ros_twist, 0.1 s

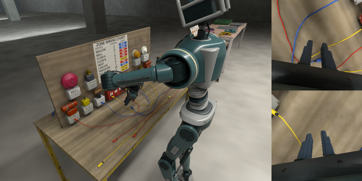R 460 -346 97, 33 -40 -86, -72 -69 5, 20. L 431 154 91, 41 20 -89, 69 -71 16, 20. Base. Camera -206 844 744, 53 -68 -51, -80 -60 -3

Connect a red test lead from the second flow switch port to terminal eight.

right_twist: {linear: {x: -0.135, y: -0.010, z: -0.022}, angular: {x: 0.02, y: -0.05, z: -0.66}}
right_gripper: {position: 0.020}
left_twist: {linear: {x: -0.103, y: 0.224, z: -0.022}, angular: {x: 0.11, y: 0.04, z: 0.70}}
left_gripper: {position: 0.020}
cmd_vel: {linear: {x: 0.000, y: 0.000}, angular: {z: 0.00}}
